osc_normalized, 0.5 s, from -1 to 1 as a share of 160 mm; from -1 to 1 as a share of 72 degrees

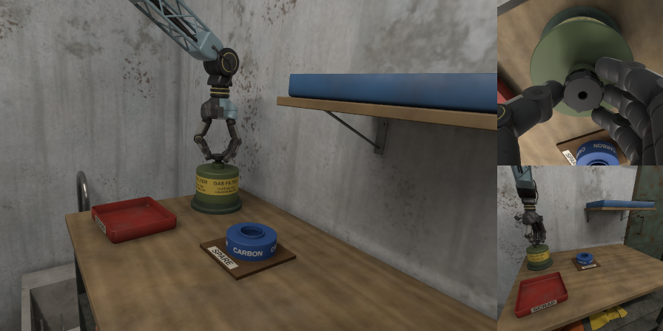R 876 204 174, 0 -1 -100, 88 -47 0, 38, tips 0 -29 176, 30 24 177, 0 33 179, -30 25 178. Camera 360 -613 379, 60 76 -24, 79 -61 6

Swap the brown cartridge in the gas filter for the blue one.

[-0.002, -0.012, -0.004, 0.000, 0.004, 0.697, 0.69, 0.000, -0.012, 0.005, 0.000, 0.009, 0.001, 0.000, 0.007, 0.002, 0.000, 0.003, -0.003]
